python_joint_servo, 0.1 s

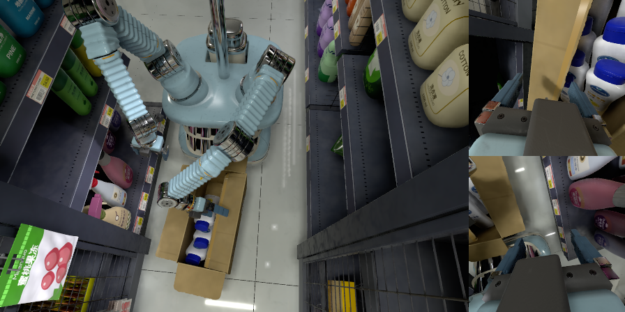R joints -23 17 -18 135 -41 40 45, 370 -227 387, -1 -18 -98, -8 -98 18, 94. L joints -17 86 22 66 -78 94 66, 541 26 235, 8 73 -68, -7 -68 -73, 94. Torso joints 100. Camera 758 152 1312, -40 -7 -92, -10 99 -3
right.servo_j([-0.407, 0.292, -0.313, 2.361, -0.710, 0.704, 0.784])
right.gripper.move(0.094)
left.servo_j([-0.305, 1.509, 0.381, 1.154, -1.356, 1.647, 1.157])
left.gripper.move(0.094)
torso.move(0.100)

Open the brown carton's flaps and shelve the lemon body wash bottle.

left.servo_j([-0.278, 1.514, 0.361, 1.177, -1.372, 1.611, 1.170])
